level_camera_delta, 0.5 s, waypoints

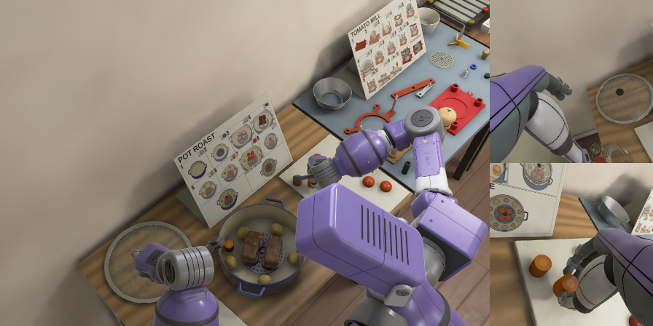R 203 1397 936, 0 100 1, 4 -1 100, 24, tips 15 28 124, 24 67 125, 6 66 126, -10 40 63. L -182 1029 452, 0 100 0, 81 0 -59, 96, tips 15 12 123, 23 -106 124, 6 -106 125, -10 -40 67. Base. Camera 2196, -1 81 58, 100 1 0

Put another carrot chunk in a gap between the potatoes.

R493475490499498500485t500507499i500497499m500494498r500501496 L500500500t500500500i499500500m500500500r500500500 B500500500
